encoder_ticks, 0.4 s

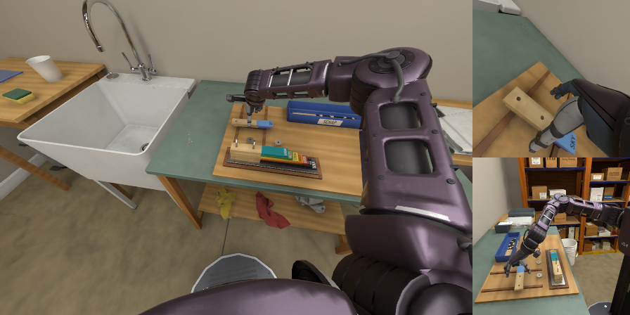R joints 109 32 -123 86 70 -57 81, 624 -160 910, -1 0 -100, 96 -29 -1, 81, tips 13 -9 104, 20 87 105, 5 87 105, -8 34 55, -18 33 49. Torso joints 590. Base. Camera 126 -15 1304, 61 -11 -79, -18 -98 0
3283,2408,650,3024,2841,1396,2968,81,13,-9,104,20,87,105,5,87,105,-8,34,55,-18,33,49,590,0,0,2048

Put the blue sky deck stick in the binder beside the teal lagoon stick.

3275,2404,646,3023,2824,1399,2981,81,13,-10,104,20,88,105,5,88,105,-8,34,55,-17,33,51,590,0,0,2048
